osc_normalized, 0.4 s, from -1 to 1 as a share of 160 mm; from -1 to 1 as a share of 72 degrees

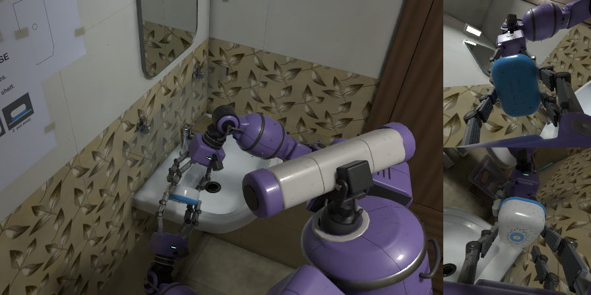R 534 -251 1015, 32 40 -86, 74 47 49, 77. L 532 -214 983, 12 -78 61, -72 -49 -48, 82. Camera 83 570 1960, 29 -71 -64, -91 -42 5

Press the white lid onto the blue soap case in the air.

[-0.001, -0.005, 0.003, 0.000, 0.000, 0.000, 0.14, -0.002, 0.004, -0.004, -0.002, 0.003, -0.002, -0.62]
